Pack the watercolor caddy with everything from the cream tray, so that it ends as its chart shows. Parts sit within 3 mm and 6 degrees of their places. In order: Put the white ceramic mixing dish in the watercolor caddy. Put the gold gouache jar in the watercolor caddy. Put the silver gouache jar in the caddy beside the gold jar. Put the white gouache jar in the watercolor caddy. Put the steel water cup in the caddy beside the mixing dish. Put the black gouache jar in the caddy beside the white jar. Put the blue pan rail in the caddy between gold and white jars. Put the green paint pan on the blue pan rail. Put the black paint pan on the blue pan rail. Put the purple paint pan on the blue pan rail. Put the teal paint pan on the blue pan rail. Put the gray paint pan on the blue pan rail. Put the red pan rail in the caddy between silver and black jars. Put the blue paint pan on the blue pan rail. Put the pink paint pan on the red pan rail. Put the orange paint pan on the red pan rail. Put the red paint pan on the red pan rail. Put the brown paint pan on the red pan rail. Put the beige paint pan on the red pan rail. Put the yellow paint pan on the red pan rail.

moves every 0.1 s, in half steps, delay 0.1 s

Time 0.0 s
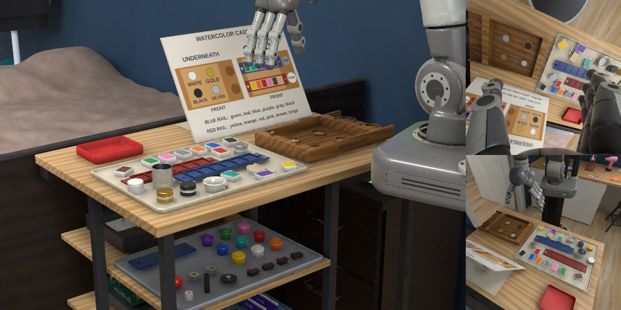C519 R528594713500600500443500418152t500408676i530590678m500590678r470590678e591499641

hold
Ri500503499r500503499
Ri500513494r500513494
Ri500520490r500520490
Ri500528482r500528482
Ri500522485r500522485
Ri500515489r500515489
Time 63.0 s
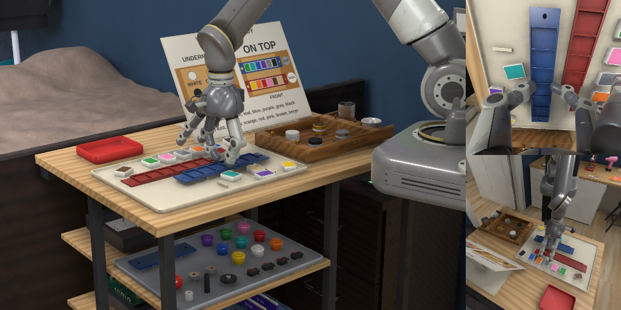C519 R492649684500600500436500577024t500475675i530625657m500522678r470620661e553515642

Rt500504500m500496500
Rt500501499i500499501m500498499r500504496
Rt500502499i500494505m500496498r500501499
R500500500i500493506r500499501
R500490500i500493506r500499501
R500474500500502500500i500492506r500499501
R507454508500512500500
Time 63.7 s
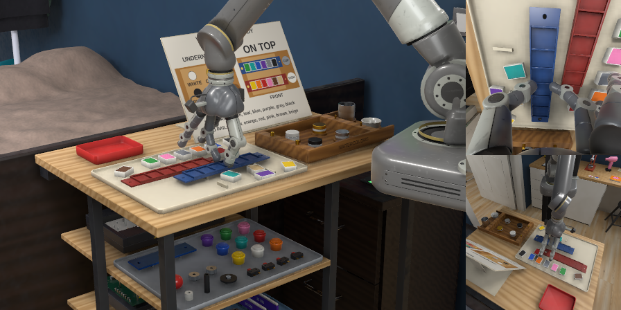C519 R492648684500600500436500577023t500475676i530619662m500522678r470618663e554514642

R517444519500528500500
R530456533500546500500i500496502r500499501
R537472541500560500500
R539484545500566500500
R540490543500568500500
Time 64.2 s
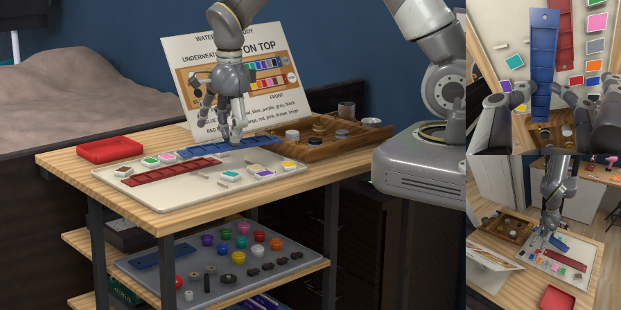C519 R498637691500600500466500594023t500475676i530611667m500522678r470617663e560510640

R540492543498568499500
R539492545498566499500e497502496
R539492545501566498500e496502495
R540492543501566498500
R542492544500566500500
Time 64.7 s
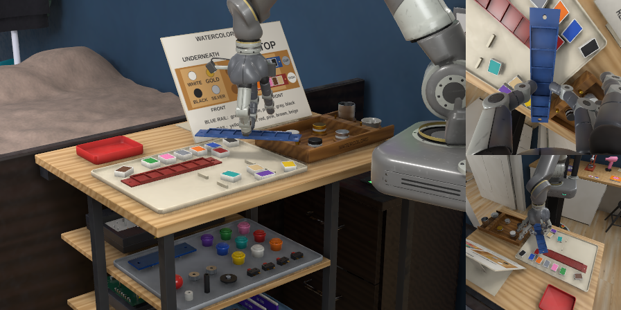C519 R511634704500600500537500593023t500475676i530610667m500522678r470617664e561509640

R542492544500566500500
R540492543501566498500
R537492544501566498500
R539492545500566500500
R542492544502566501500
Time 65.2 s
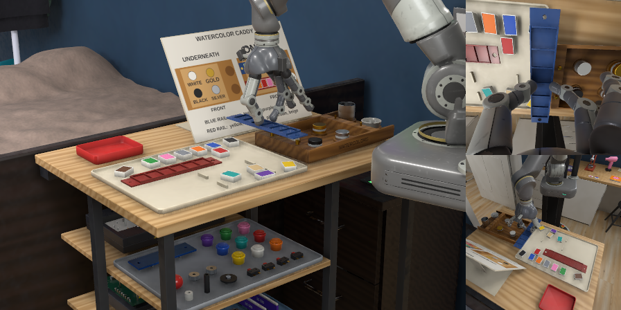C519 R522632716500600500586500552023t500475676i530610667m500522678r470617664e559511642

R542490544503566499500
R540490543501564498500
R539492545500564500500
R539492545500566500500
R540492543500566500500
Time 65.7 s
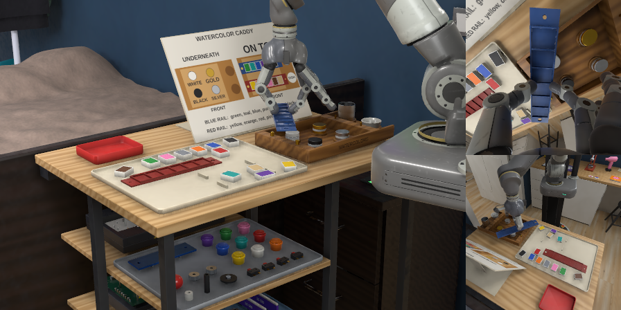C519 R533630729500600500599500489023t500475676i530610667m500522678r470617664e555514645

R540494543500566500500
R541498546500566500500
R539502545501564498500
R532522534501552498500
R523540524502538501500
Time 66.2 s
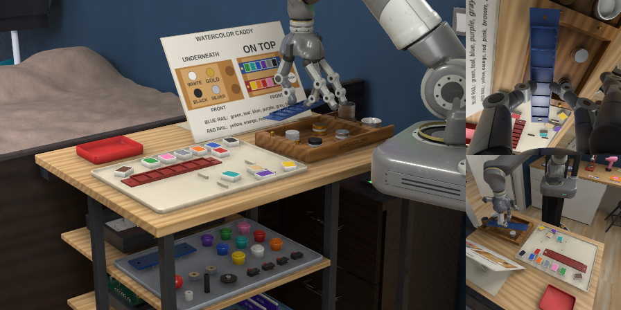C519 R544630741500600500574500432023t500475676i530610667m500522678r470617664e549521651

R513540514502520501500
R505530503500506500500
R501514498
R500504500
hold
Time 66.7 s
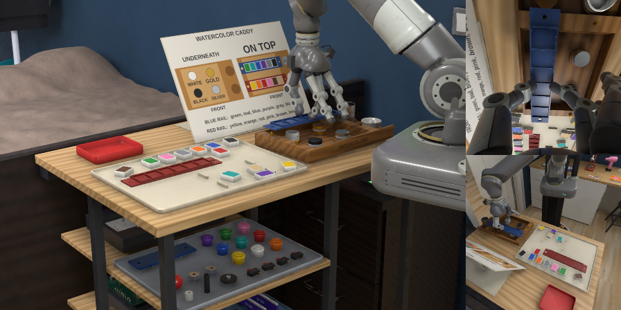C519 R547638743500600500564500423023t500475676i530610667m500522678r470617664e546525654

hold
R499500497503500499500
R500502496
R499506497503500499500
R500508500
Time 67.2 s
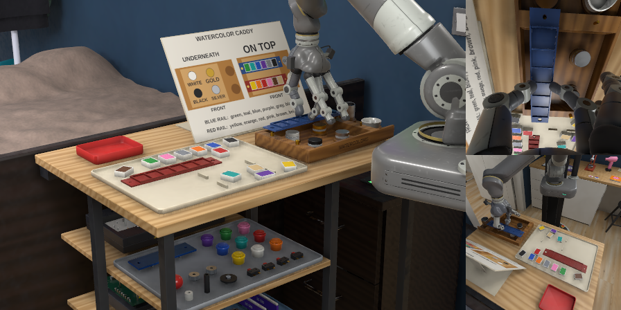C519 R547638743500600501564501423023t500475676i530610667m500522678r470617664e546525654

R500512500
R502516501
R502514501
R500510500
hold
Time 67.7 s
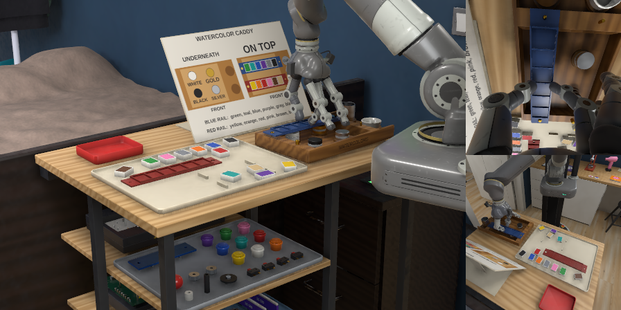C519 R547642743501600502564501423023t500475676i530610667m500522678r470617664e545526654

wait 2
Ri500501500m500497499
R500498500t500499500i500506497m500500499r500503497
R500496500t500497500i500509494m500503500r500505495
R500492500i500512491m500504500r500507494
R499480497t500497500m500504501r500506495
R493468496i500506495
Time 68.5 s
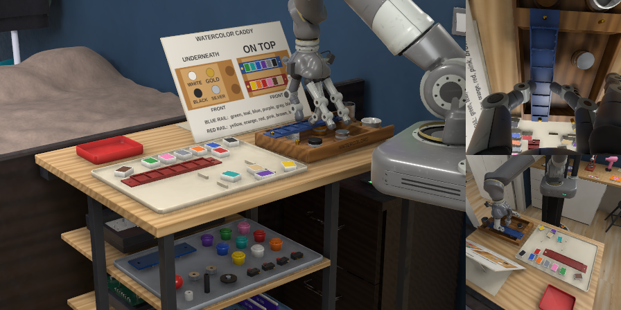C519 R547642743501600502564501423027t500473676i530619662m500524677r470621660e545526654

R466464483
R436468467
R413484454498500499500
R404500451
R403508453
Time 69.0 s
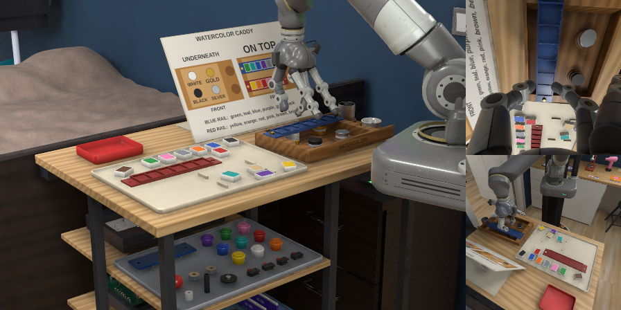C519 R531634735500600501564501423030t500472676i530624657m500526678r470624657e542525643

R404510451
R403508448499498502500
R403510448
R402508450
R402508450
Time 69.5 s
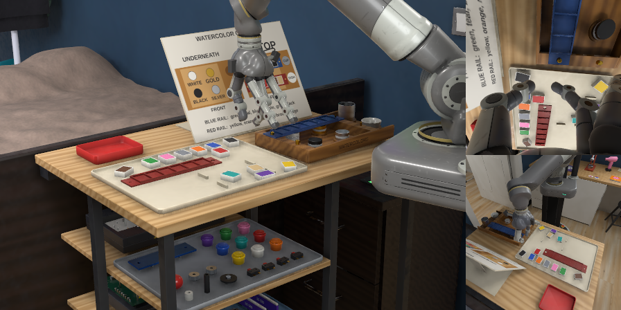C519 R507636722500600501564501423030t500472676i530624657m500526678r470624657e535529635

R404508451500498500500
R405508452
R404508451499498502500
R402510450
R402510450
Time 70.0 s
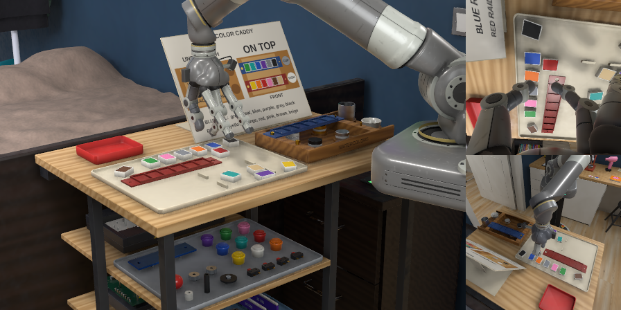C519 R480638709501600501565500424030t500472676i530624657m500526678r470624657e528538628

R405508452
R407512453
R414518457499498502500
R441526470
R469526485
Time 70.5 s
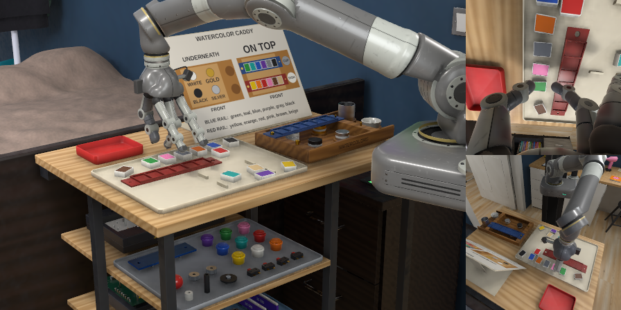C519 R452643694501600500566500425030t500472676i530624657m500526678r470624657e519553627

R490514497
R499504502
hold
R500500500499500502500
hold
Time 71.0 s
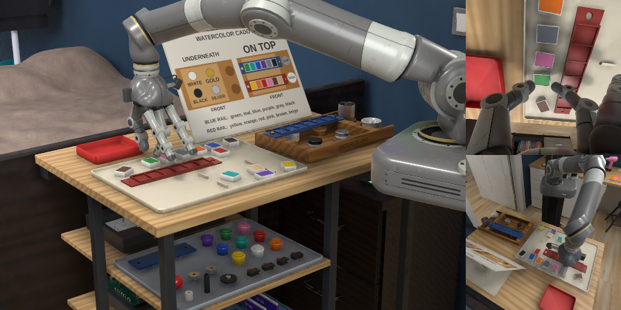C519 R449645693500600500566500425030t500472676i530624657m500526678r470624657e519554627

Rt500503500m500497500
R502500501t500502499i500499501m500496499r500499500
R502504501t500503500i500500499m500497500r500500499
R500510500i500499500m500497499r500500499
R500514500t500502500i500497502m500497499r500500499
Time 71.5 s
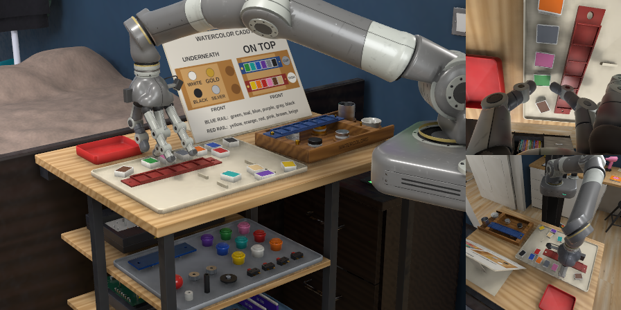C519 R449647693500600500566500425025t500474675i530622660m500522678r470620661e519554627

R500514500t500501500i500503497m500498500r500505496
R500514500i500503497m500501501r500503497
R500512500i500507494r500503497
Rr500505496
R502502501r500503497
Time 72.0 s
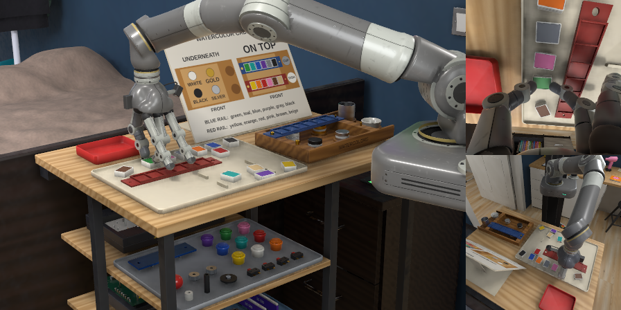C519 R449650693500600500566500425023t500475676i530619662m500522678r470617663e518556627

Ri500505496r500503497
Rr500505496
Rr500505496
Rt500503500i500501499m500496500r500508493
Rt500504500m500495500
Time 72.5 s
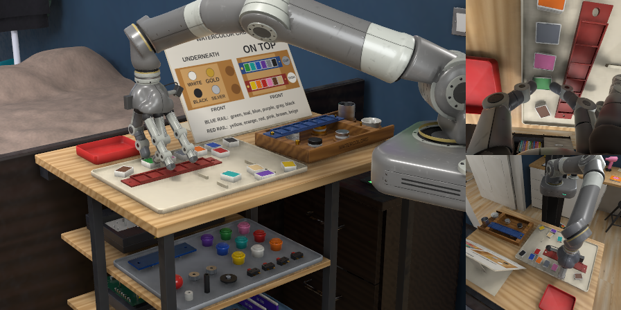C519 R449650693500600500566500425024t500475676i530625657m500522678r470621661e518556627

Rm500495500
Rt500504501m500494500
Rt500504501m500494500
Rt500499500
Rt500502499i500498502m500495498r500502498
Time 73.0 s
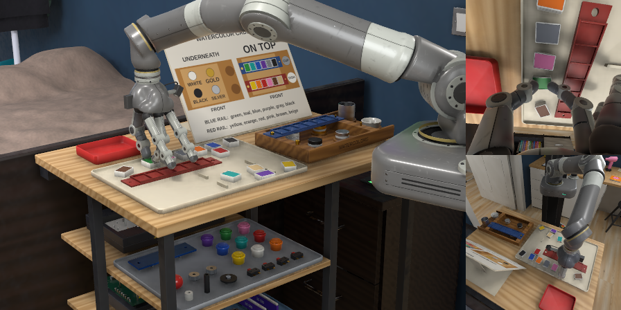C519 R449649693500600500566500425016t500479677i530625656m500518679r470622659e518556627

Ri500495505r500499500
R500500500i500494505r500498502
R500490500r500498501
R503474502
R520456509i500501499r500501499
